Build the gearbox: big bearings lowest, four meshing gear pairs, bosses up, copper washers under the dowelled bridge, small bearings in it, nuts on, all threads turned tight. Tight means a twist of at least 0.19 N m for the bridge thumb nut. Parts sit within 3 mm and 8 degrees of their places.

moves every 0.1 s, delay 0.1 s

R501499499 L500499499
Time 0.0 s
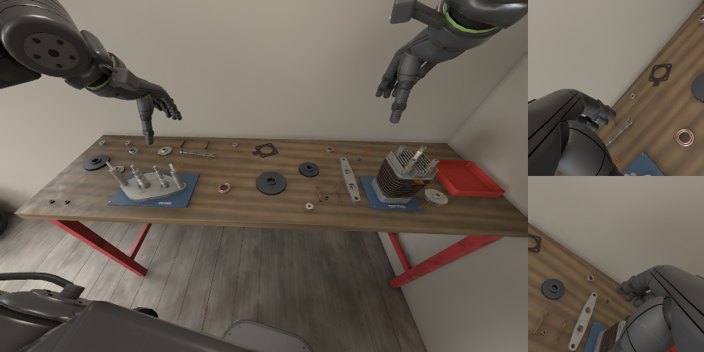C546 R554536329500600500523500597080t513490603i518589604m503590605r489590602l476588586e598496248 L446554338500600500477500403081t513510603i518411604m503410605r489410602l476412586e384520266

R501497499 L501497499
R500491498e500491501 L501490498e500490501
R500482498e500481501 L501481498e500481500
R500472498e500473500 L500472498e500473500
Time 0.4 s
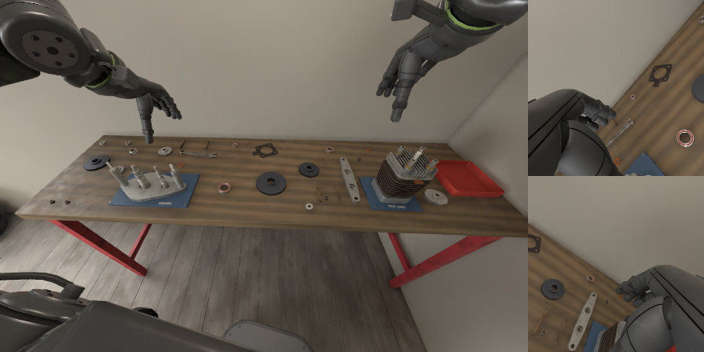C546 R554536329500600500523500597080t513490603i518589604m503590605r489590602l476588586e598497247 L446553338500600500477500403081t513510603i518411604m503410605r489410602l476412586e384521266

R501467498e499471500 L500467498e501469500
R501467499e499472500 L500467499e502469500
R501470499e499473501 L501470499e501471500
R501473499e500474501 L501473499e501473501
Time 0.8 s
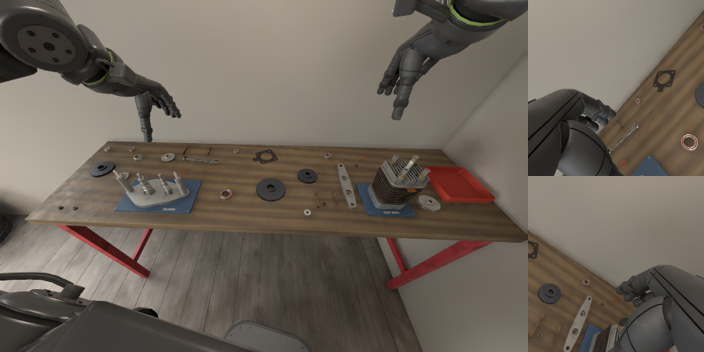C546 R554534329500600500523500597080t513490603i518589604m503590605r489590602l476588586e598497247 L446552338500600500477500403081t513510603i518411604m503410605r489410602l476412586e384521266

R500478499e501475501 L500478499e499475501
R500486498e501481501 L500485499e499482501
L500493498
R501498498
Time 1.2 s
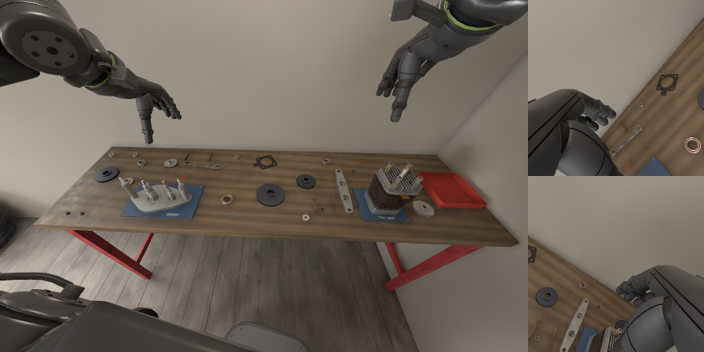C546 R554536329500600500523500597080t513490603i518589604m503590605r489590602l476588586e598496248 L446553339500600500477500403081t513510603i518411604m503410605r489410602l476412586e384520266

hold
hold
hold
B502499499
B508494497
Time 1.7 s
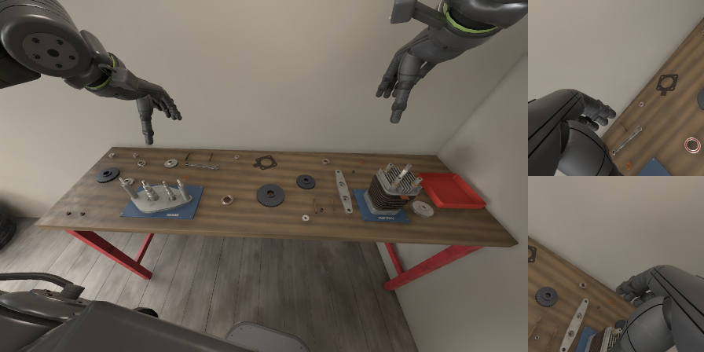C546 R554536329500600500523500597080t513490603i518589604m503590605r489590602l476588586e598496247 L446554338500600500477500403081t513510603i518411604m503410605r489410602l476412586e384520266

B518485494
B529476490
B539468487
B546463484
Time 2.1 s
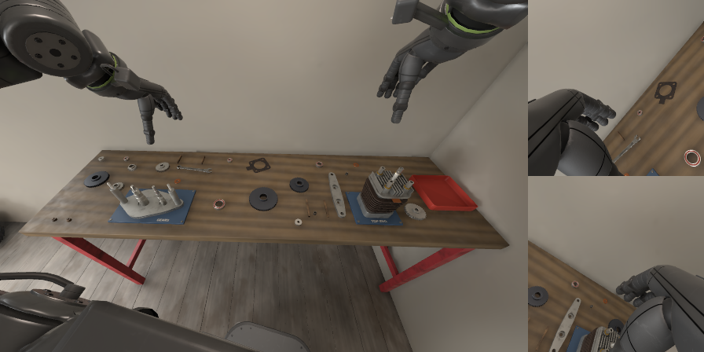C546 R555535329501600500523500597080t513490603i518589604m503590605r489590602l476588586e598496248 L447553339501600500477500403081t513510603i518411604m503410605r489410602l476412586e384520266

B550459483
B550459482
B548460483
B543464485
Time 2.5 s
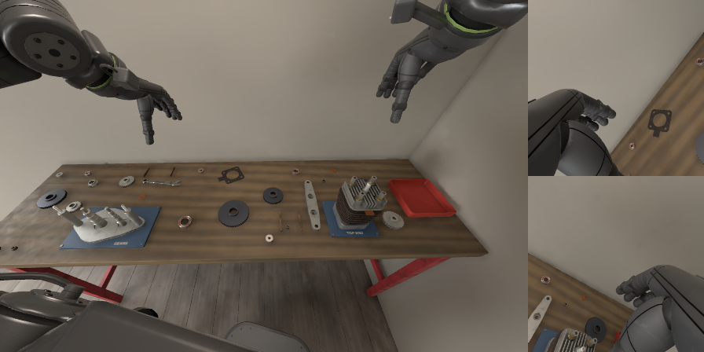C547 R554536329500600500523500597080t513490603i518589604m503590605r489590602l476588586e595496246 L446554338500600499477499403081t513510603i518411604m503410605r489410602l476412586e380520263

B537470488
L499499497 B528478490
B518486494
hold
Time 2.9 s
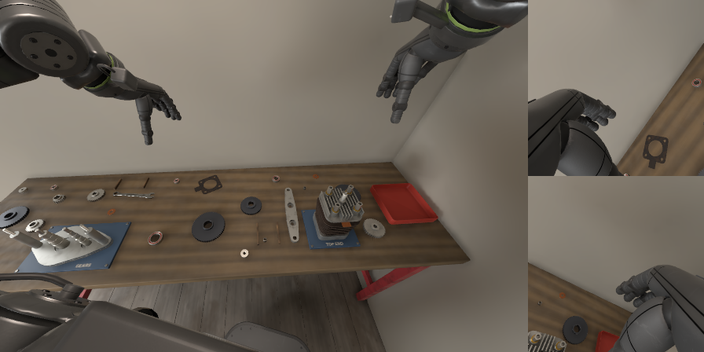C547 R554536328500600500523500597080t513490603i518589604m503590605r489590602l476588586e595496246 L445553338500600500477500403081t513510603i518411604m503410605r489410602l476412586e381520264

hold
hold
hold
hold
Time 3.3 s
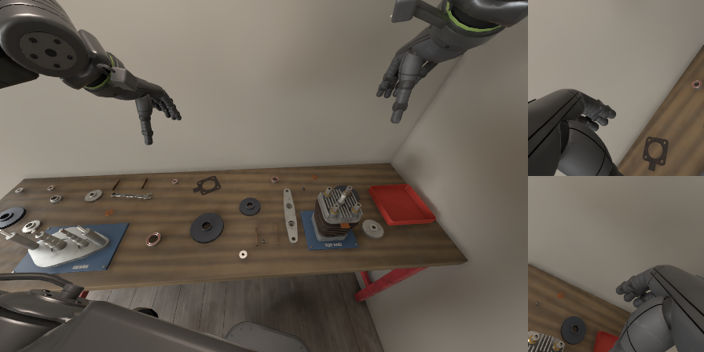C546 R554535329500600500523500597080t513490603i518589604m503590605r489590602l476588586e599496248 L446553338500600500477500403081t513510603i518411604m503410605r489410602l476412586e384521267

hold
hold
hold
hold
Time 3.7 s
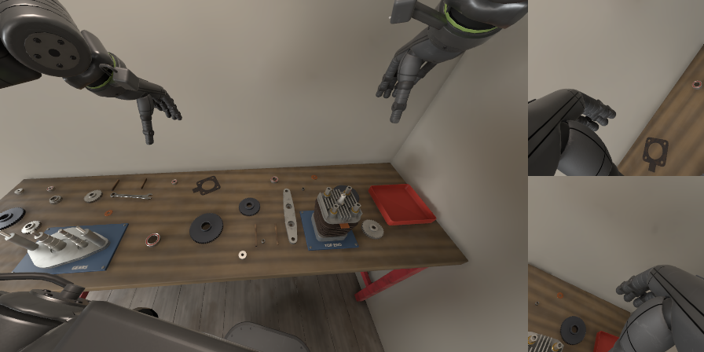C546 R554536329500600500523500597080t513490603i518589604m503590605r489590602l476588586e598496247 L446554338500600500477500403081t513510603i518411604m503410605r489410602l476412586e383520266

hold
hold
hold
hold
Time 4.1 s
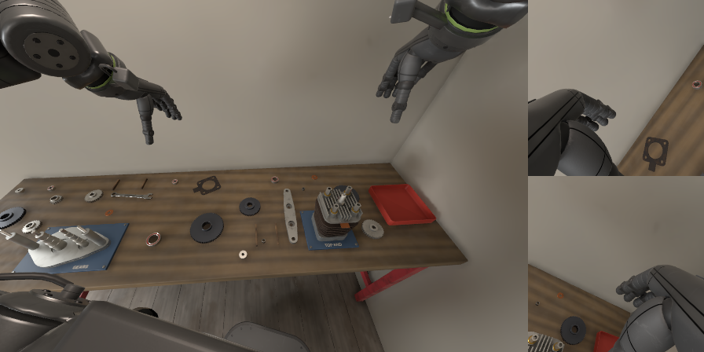C546 R554536329500600500523500597080t513490603i518589604m503590605r489590602l476588586e598496248 L446554338500600500477500403081t513510603i518411604m503410605r489410602l476412586e384520266

Lm500502500
Li498500500m500517498r500511501l500503502
Li496500500m500540486r500539494l501520506
Li496500500m501548466r501552474l505547495
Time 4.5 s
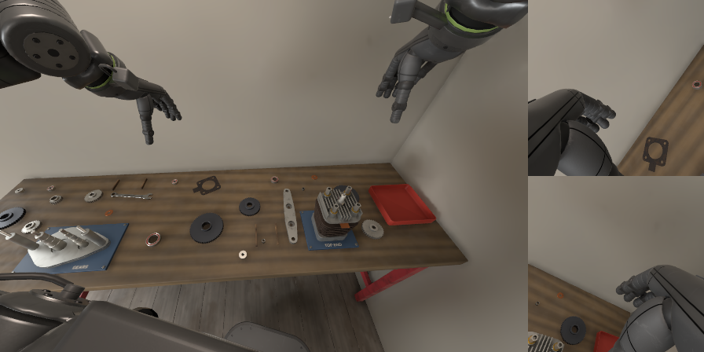C546 R554536329500600500523500597080t513490603i518589604m503590605r489590602l476588586e598496247 L446554338500600500477500403081t513510603i517411604m503421604r489417603l476414587e384520266

Li497500500m502534461r502541458l506551471
Lm502514472r502519461l504533461
Lr501504478l501509470
Lm500500496l500500489
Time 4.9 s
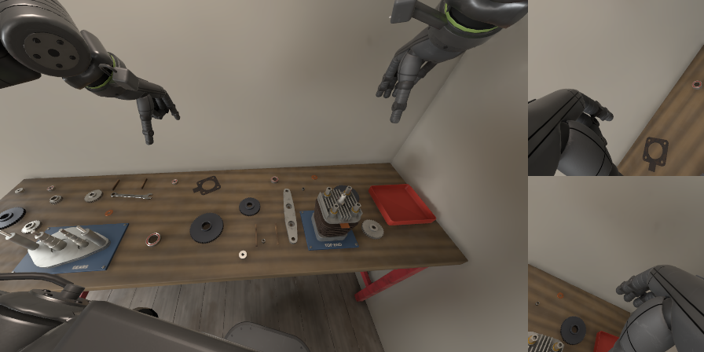C546 R554536329500600500523500597080t513490603i518589604m503590605r489590602l476588586e598496247 L446554338500600500477500403061t513510603i513411604m505463565r491466561l482468558e384520266

hold
Lr500500499l501500498
Lr500500499
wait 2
Ll500500499
hold
L501499497
hold
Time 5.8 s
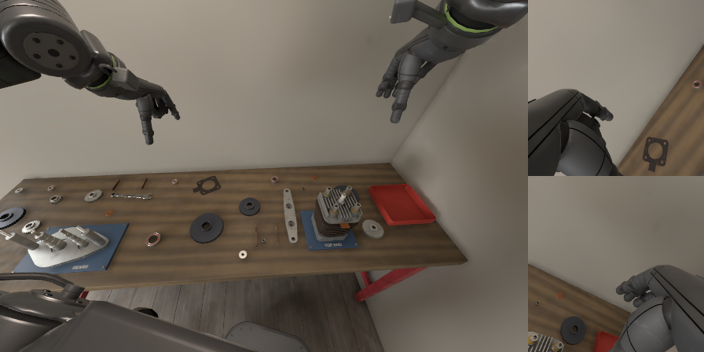C546 R554536329500600500523500597080t513490603i518589604m503590605r489590602l476588586e598496247 L446554338500600500477500403061t513511603i513411604m505463562r492466556l482468550e384520266

hold
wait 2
L500499498
L498499498500499500500
L495498498500498499500
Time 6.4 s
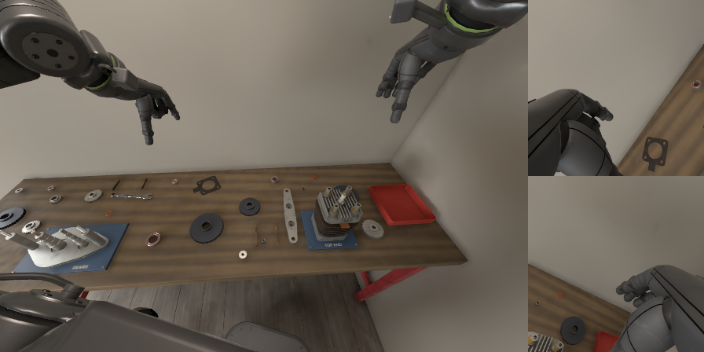C546 R554536329500600500523500597080t513490603i518589604m503590605r489590602l476588586e598496247 L446553338500600500477500403061t513511603i513411604m505463562r492466556l482468550e384520266

L491498498500497498500e497503494
L488498498501496498500e495505491
L484499497501495497500e494507489
L482500497500495496500e492511488
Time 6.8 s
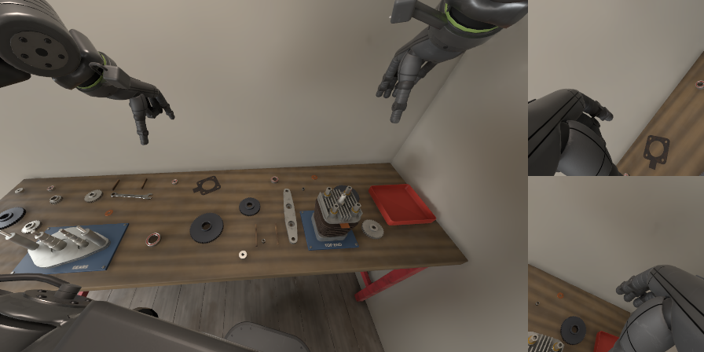C546 R554536329500600500523500597080t513490603i518589604m503590605r489590602l476588586e598496247 L443553338502600500481501402061t513511603i513411604m505463562r492466556l482468550e382522264

L480501496500494495500e491514487
L480503496500494495500e491517488
L481504496500494494500e491520488
L483506496499494493500e491523490
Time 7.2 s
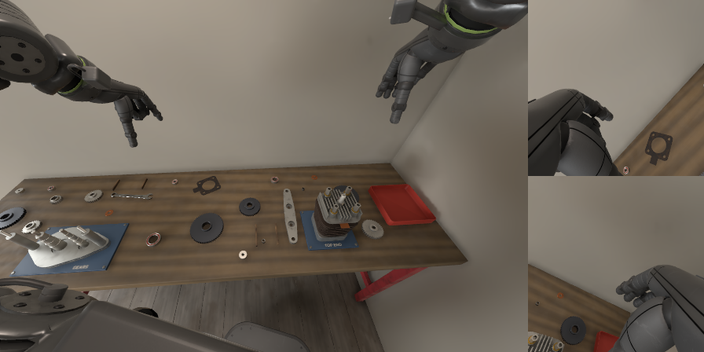C546 R554536329500600500523500597080t513490603i518589604m503590605r489590602l476588586e598496248 L436554337509600501488502401061t513511603i513411604m505463562r492466556l482468550e379527260

L486507496499495492500e492525493
L490509496499497492500e492528496
L494510497499498492500e493529499
L500510498498500493500e495529506
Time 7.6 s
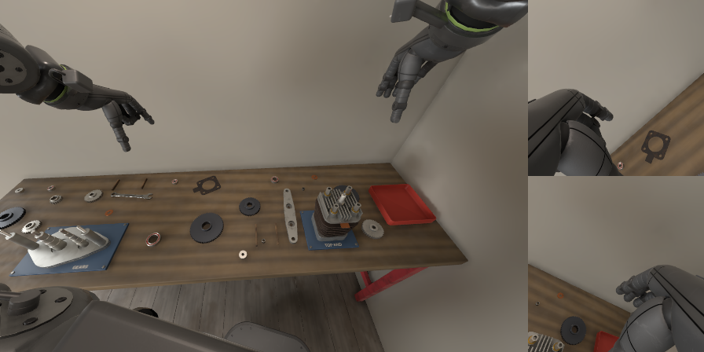C546 R554536329500600500523500597080t513490603i518589604m503590605r489590602l476588586e598496248 L432556336518598500493502400061t513511603i513411604m505463562r492466556l482468550e376535257

L505510499498501493500e497529511
L511508500498503494500e499527516
L516507501499505495500e500524519
L520505502499506497500e502518521
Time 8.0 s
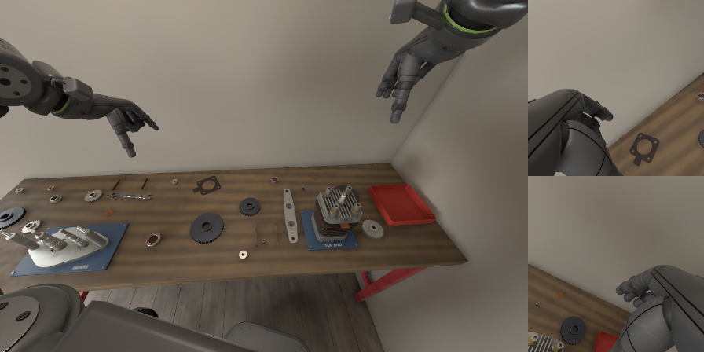C546 R554536329500600500523500597080t513490603i518589604m503590605r489590602l476588586e598496248 L433560336527596498492500400061t513511603i513411604m505463562r492466556l482468550e375544259

L522503502499507498500e503512523
L524500501499507500500e505507524
L524498501500507502500
L523496501501507504500
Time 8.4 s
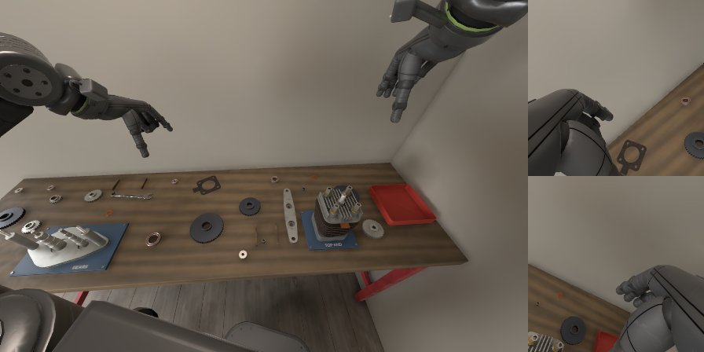C546 R554536329500600500523500597080t513490603i518589604m503590605r489590602l476588586e598496247 L441561337528596494484499401061t513511603i513411604m505463562r492466556l482468550e376549266

L520495500502506506500e508497523
Re501498501 L517493500502505507500e507488517
L513492499502504508500e507483512
L510491499502503508500e506479509
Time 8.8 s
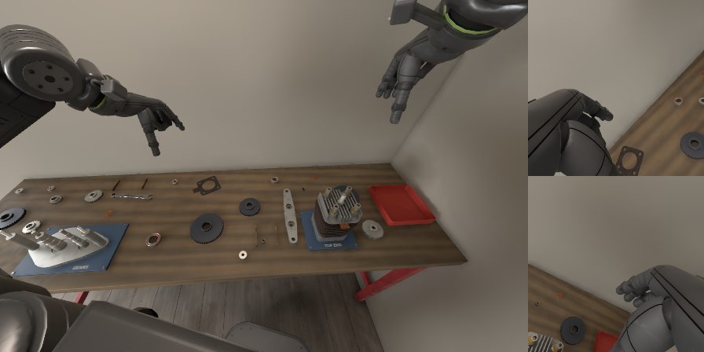C546 R554536329500600500523500597080t513490603i518589604m503590605r489590602l476588586e598496247 L447561338522597494477499403061t513511603i513411604m505463562r492466556l482468550e378549273

L507489499503502510500e506477508
L503488499503501510500e506475505
L500490499503500509500e505480503
L498491499502499508500e503482500
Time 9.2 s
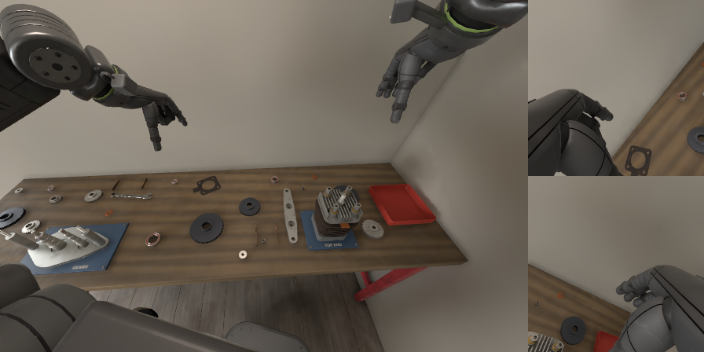C546 R554536329500600500523500597080t513490603i518589604m503590605r489590602l476588586e598496247 L448557338511599496475499403061t513511603i513411604m505463562r492466556l482468550e380542276

L496492498502499507500e503485499
L495493498502498506500e502486497
L495494498502498505500e501490497
L497495498e501491497
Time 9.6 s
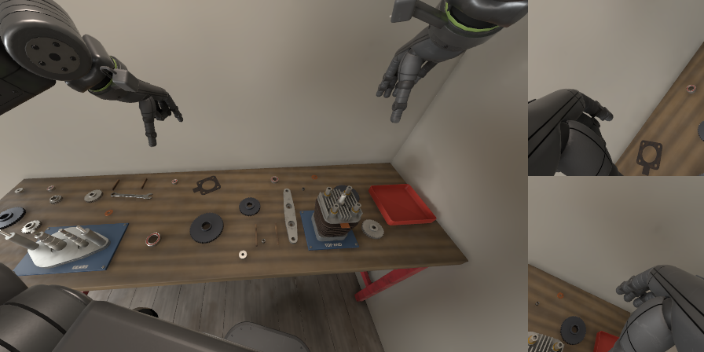C546 R554536329500600500523500597080t513490603i518589604m503590605r489590602l476588586e598496247 L447555338504600499476500403061t513511603i513411604m505463562r492466556l482468550e381537276

L498496499501499503500
L499497499
hold
hold
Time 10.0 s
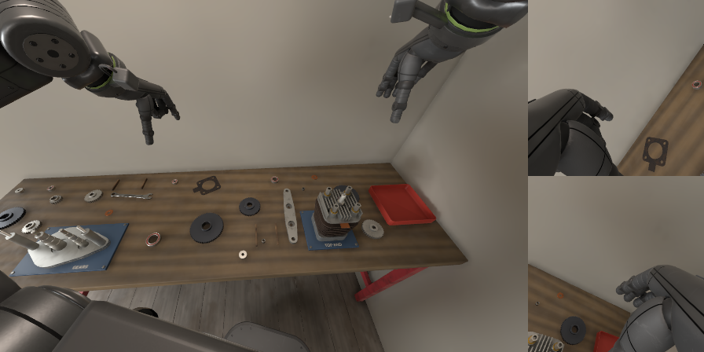C546 R554536329500600500523500597080t513490603i518589604m503590605r489590602l476588586e598496247 L446554338500600500477500403061t513511603i513411604m505463562r492466556l482468550e381534275

L507506504500500499500t500498500i500501500
L515514510500500497500t500493501i500507501e505497510
L525526519499499495500t500488501i500512501e510496519
L533534525499499494500t500485501i500515501e514494525
L538540529498499492500t500487500i500514500
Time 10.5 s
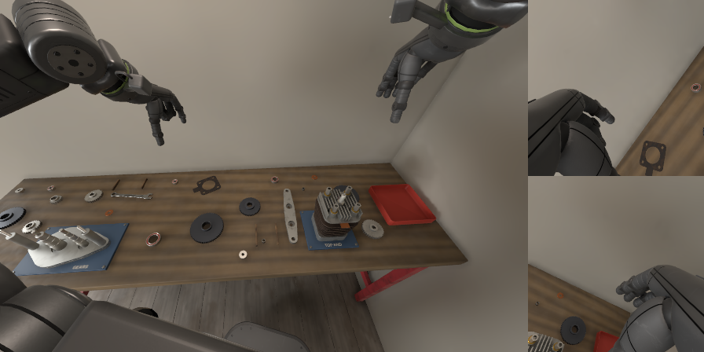C546 R554536329500600500523500597080t513490603i518589604m503590605r489590602l476588586e598496248 L450558342503600499478500402051t513504604i513418605m505463562r492466556l482468550e383534278

L539543530499499491500t500495500i500505500
L539544530499498490500t501478498i501521498m500500498r500500498l500499499e522499533
L539544530499498490500t500496500i500502500m500501500r500500499l500499500
L539544530499498489500t501482497i501518497m500500499r500500499l500500499
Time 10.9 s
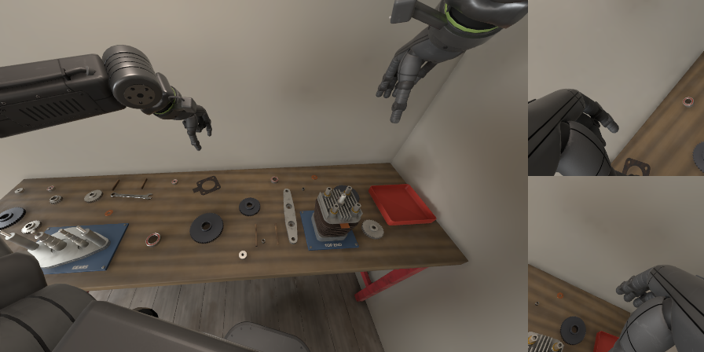C546 R554536329500600500523500597080t513490603i518589604m503590605r489590602l476588586e598496247 L462572352512599497479499402029t513490605i513433605m505463562r492466555l482467550e389531288

L539545530498498489500t499507500i499492500m500500501r500500501l500500501
L539545530499498488500
L539545529499498488500
L538546529499498488500
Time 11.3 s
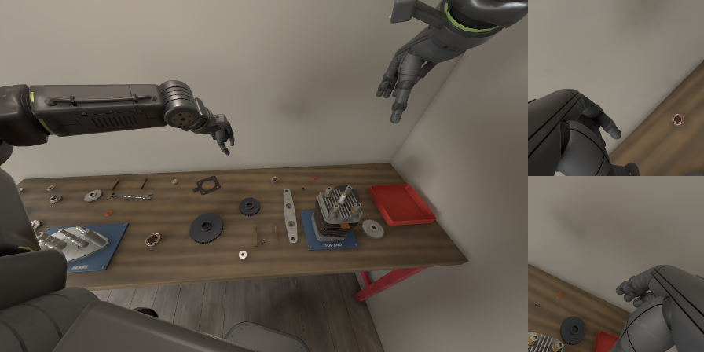C546 R554536329500600500523500597080t513490603i518589604m503590605r489590602l476588586e598496247 L475587362523597495481499402023t513485604i513436605m505463562r492466555l482467550e398533300

L537547529499498489500e536519532
L536548529499498489500
L536548528499498489500
L535549527499498489500
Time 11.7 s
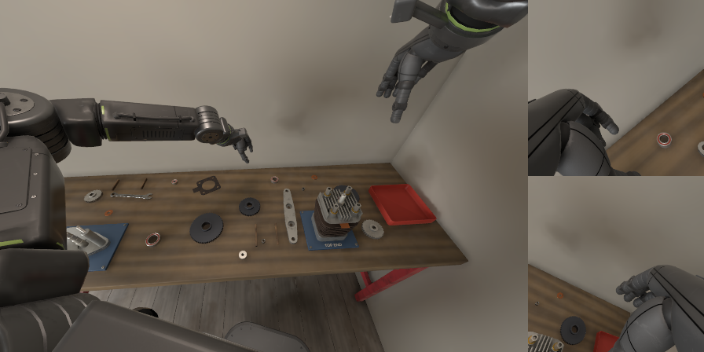C546 R554536329500600500523500597080t513490603i518589604m503590605r489590602l476588586e598496247 L488602373536593493483499401029t512489604i512432605m505463562r492466556l482467550e410539310

L534550527499498489500
Re500500501 L533551526500498490500e543539519
L531553525500498490500e545541516
L528555522500498491500
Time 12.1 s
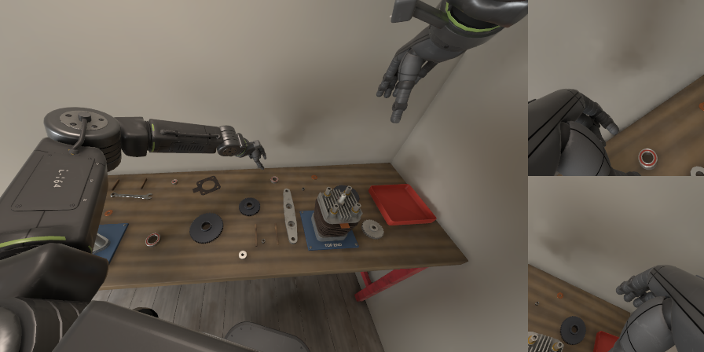C546 R554536329500600500523500597080t513490603i518589604m503590605r489590602l476588586e598496247 L500619382547588492485499401029t512490604i512432605m505463562r492466556l482467550e423550318

L524556519500498492500e543549506
L516550513500498494500e532550500
L508541508501498496500e522544496
L501525503e511530496
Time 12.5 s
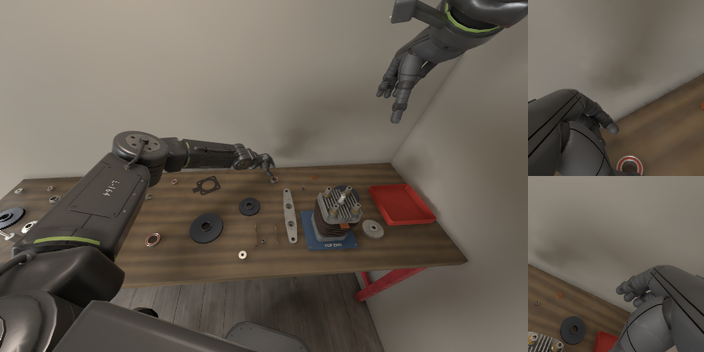C546 R554536329500600500523500597080t513490603i518589604m503590605r489590602l476588586e598496247 L509637389555583492486499401029t512490604i512432605m505463562r492466556l482467550e436565321

L499512501501499499500
L499503499
hold
hold
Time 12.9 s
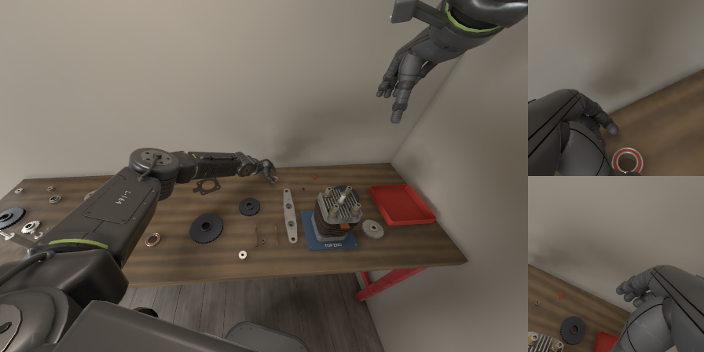C546 R554536329500600500523500597080t513490603i518589604m503590605r489590602l476588586e598496247 L510644390557582493487500401029t512490604i512432605m505463562r492466556l482467550e439573320

hold
Ri499500500m500494500r500499500
Ri497500500m500472495r500483501l501493503
Ri496500500m501453477r501456489l503469505
Ri496500500m502457463r502447464l506449489
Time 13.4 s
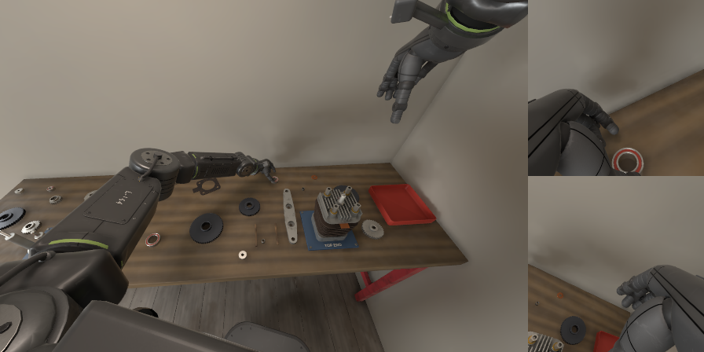C546 R554536329500600500523500597078t513490603i516589604m503571603r490580603l477583588e598496247 L510644390557582493487500401029t512490604i512432605m505463562r492466556l482467550e439573320

Rm502476466r502464455l505454464
Rm501492481r501486468l505477460
Rl501497475
Rm500499495r500500498l500500494
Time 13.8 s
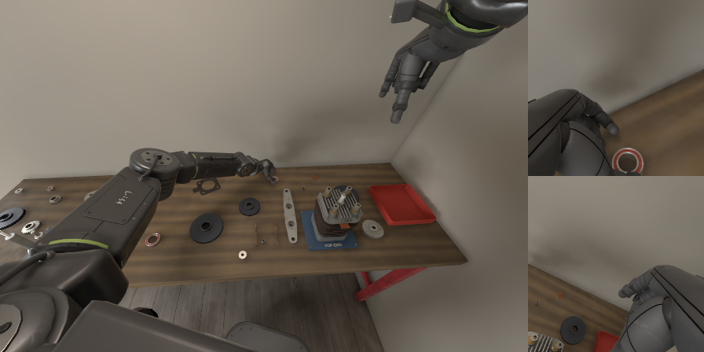C546 R554536329500600500523500597060t513489603i513588604m505537566r491533560l483532554e598496247 L510644390557582493487500401029t512490604i512432605m505463562r492466556l482467550e439573320

Rr500500498l500500498 L500500498
L501505497
Rr500500498 L502511497500500499500
L502514497
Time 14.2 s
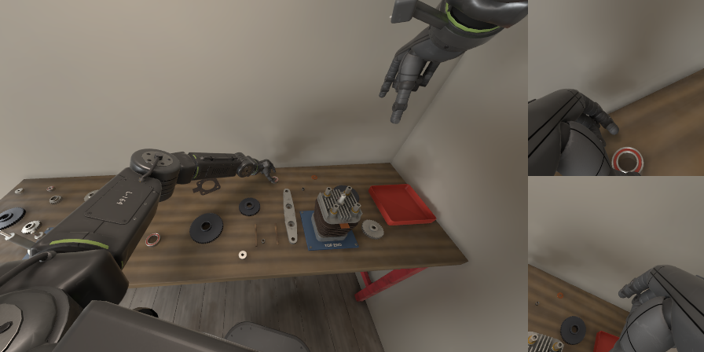C546 R554536329500600500523500597060t513489603i513588604m505536562r491533558l482533551e598496247 L510645390557582493487500401029t512490604i512432605m505463562r492466556l482467550e439573320

L501514497t500497500i500503500
Rr500501499 L500510497t500494500i500505500
L500505498
Lt500495500i500505500
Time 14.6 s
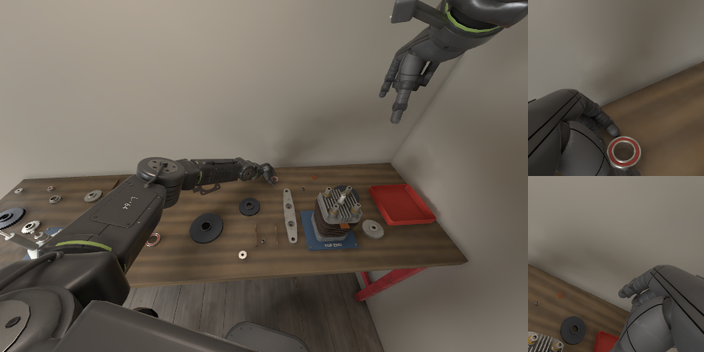C546 R554536329500600500523500597060t513489603i513588604m505536562r491533556l482533550e598496247 L510650390557582493487500401024t512486604i512435605m505463562r492466556l482467550e441578319

hold
Lt500496500i500504500
L500500498t500496500i500503500
Li500504500
Lt499499500i500500501
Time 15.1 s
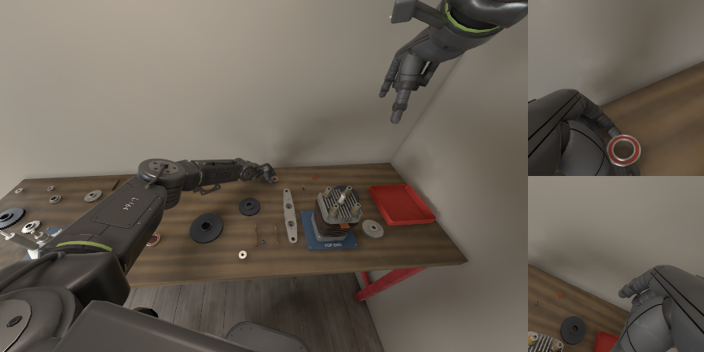C546 R554536329500600500523500597060t513489603i513588604m505536562r492534556l482533550e598496247 L510650390557582493487500401019t513483605i513440605m505463562r492466556l482467550e441578319

Lt500491498i501508498m500500499r500500499l500500499
Lt500483496i502516496m500500497r500500497l500500498
R501505497500498501500t500505501i500494501 L500495498t501478494i503521493l501500498
R502515494501496504500t500511501i500489501 L500486498m500500497l501500498
R505528490501491507500t500512501i500488500 L501472494500504500500t501481495i502518495m500500497r500500498l501499498
R507539487502487511500t500506501i500495500r500500499e540538495 L503458484500511500500t501488498i501511498r500500498
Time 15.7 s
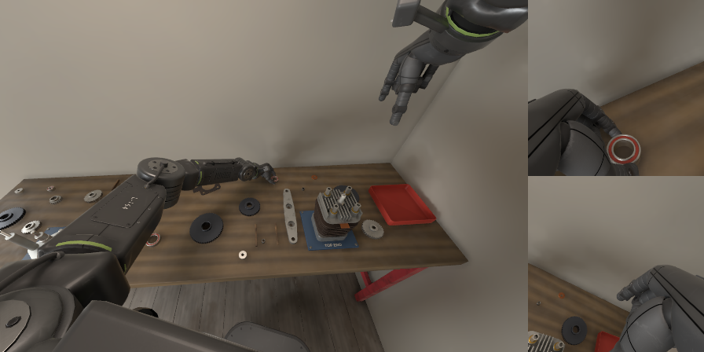C546 R554538328499600500521500598052t513494604i513581606m505536562r492534556l482533550e599497246 L510649390557582493487500401016t513481604i513441605m505463559r492466553l482467548e441577319

R508545484502484513500t501523500i501482500m500500498r500500498l500500498e545548493 L505452472500518500500t502489498i501510498m500500497r500500498l500500498
R508546484502483515500t500504500i500499500m500500501r500500499l500500499e543551490 L506455462500523500500t502487497i502513497r500500498l500500498
R508545485501482515500t500512500i500488499m500501500e536548487 L507462455500525500500t502485496i502516495m500500498r500500498
R507543486500482515500t499497499i499504499m500500501r500500501l500500501 L508469452500526500500t501482496i502518495m500500498r500500498l500500498
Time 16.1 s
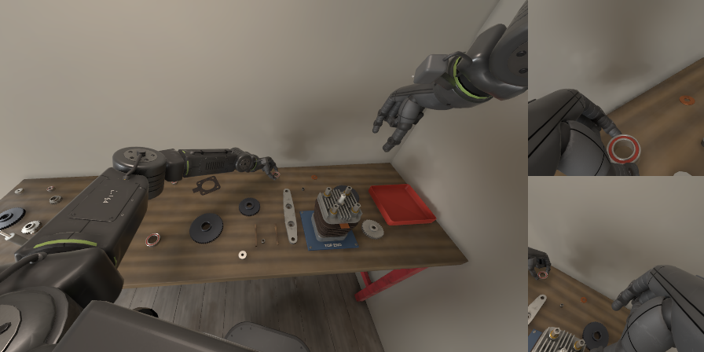C546 R556552324485599501505500600026t513512605i513566606m505536561r492534555l482533549e613511244 L511635383555582484472500404017t513481604i513441605m505463556r492466551l482466546e431570319

R507543487499482515500t500495499i500506499 L508475452500526499500t502480495i503520494r500499498
R507542487498482515500t500493499 L508479452500525499500t502478493i503521493m500499498l500499498
R507543487497482515500i500505500 L508482452500525499500e488502495
R507544487496482514500 L508484452499525500500r500499499e493501497
